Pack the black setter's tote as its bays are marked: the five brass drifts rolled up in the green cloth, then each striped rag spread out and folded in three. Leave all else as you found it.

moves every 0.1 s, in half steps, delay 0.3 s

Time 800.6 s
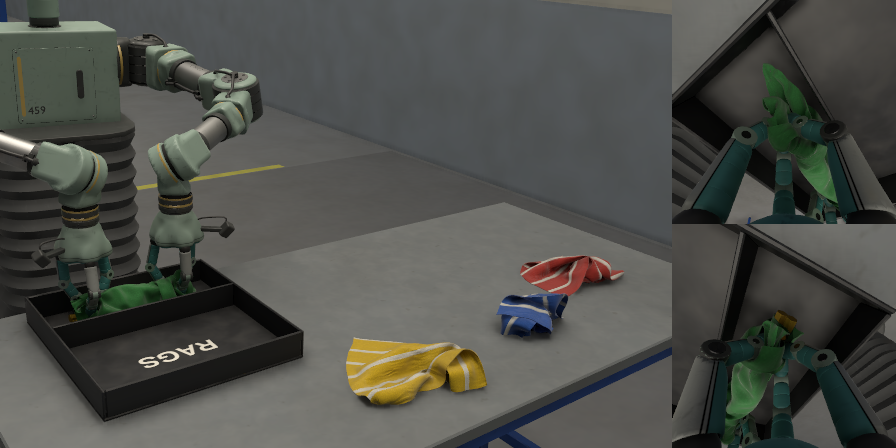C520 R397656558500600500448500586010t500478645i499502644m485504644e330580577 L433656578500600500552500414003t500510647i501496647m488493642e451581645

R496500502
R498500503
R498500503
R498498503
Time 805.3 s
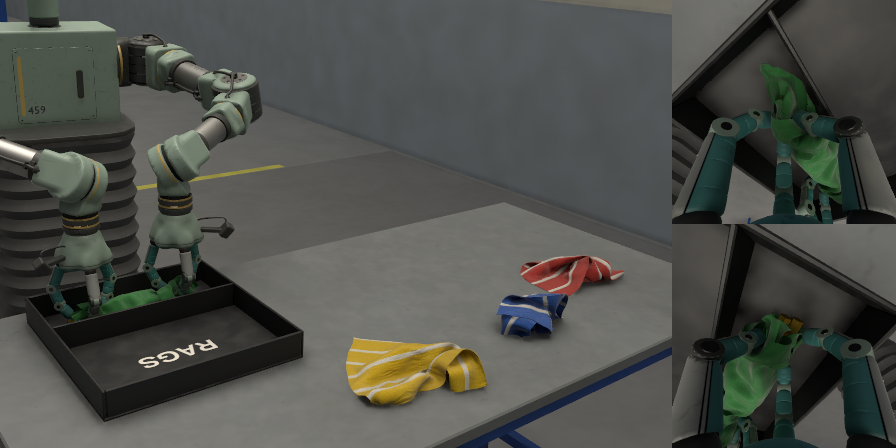C520 R397660558500600500448500586048t500468647i528516647m472516647e331582577 L433656578501600500552500415021t500519645i514492644m482489644e451581645

hold
hold
Lm499500500
hold
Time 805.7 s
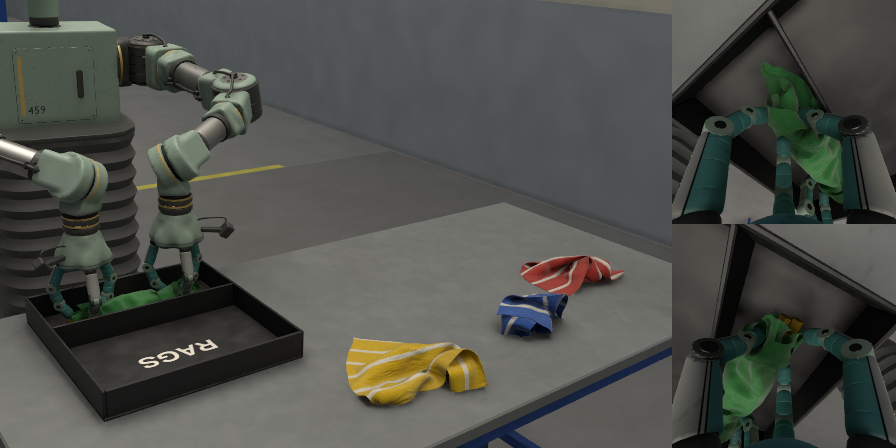C520 R397660558500600500448500586049t500467647i528517647m472517647e331582577 L433656578500600500552500415036t500526646i522487647m478487647e451581645

hold
Lm499500500
L499498502
R500498500 L500498500
R501498498 L501498498
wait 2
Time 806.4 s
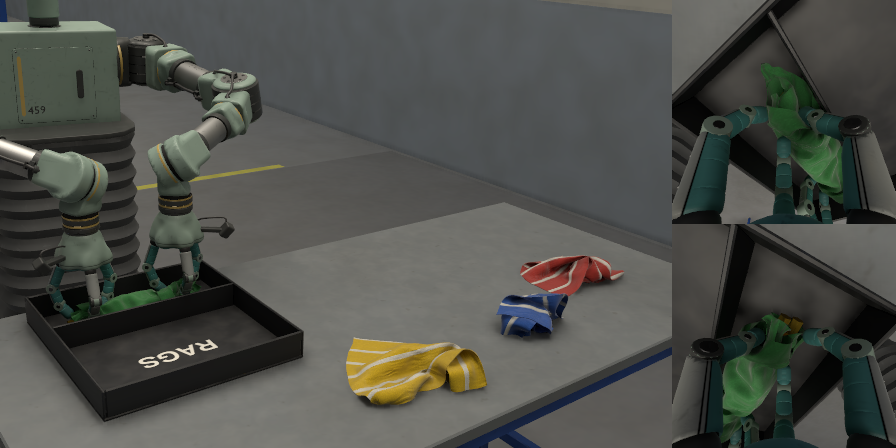C520 R397660558500600500448500586049t500467647i528517647m472517647e331582577 L433656578500600500552500415038t500527647i523487647m477486647e451581645

hold
Lm500502500
hold
hold
hold
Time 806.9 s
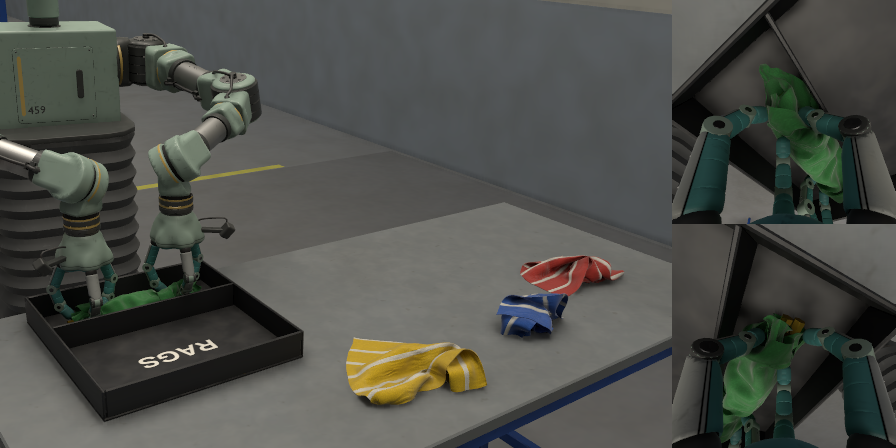C520 R397660558500600500448500585049t500467647i528517647m471517647e331582577 L433656578500600500552500414038t500527647i523487647m477485647e451581645

R499494502 L498496503m499503499
R497492501 L498494503
R496484502 L499490504
R493478503 L499484504m500501500
